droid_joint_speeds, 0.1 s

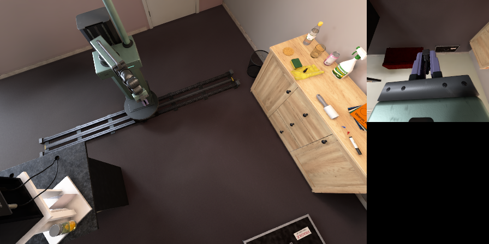R joints -20 5 5 -2 -67 6, 505 162 1032, 38 10 -92, -25 97 0, 13. Torso joints 731. Base. Camera 1195 315 2144, -37 5 -93, 33 94 -8

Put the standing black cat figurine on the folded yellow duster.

[0.01, -0.003, -0.003, 0.01, 0.01, -0.01, 0.96, 0.000, 0.002, 0.125, 0.00]
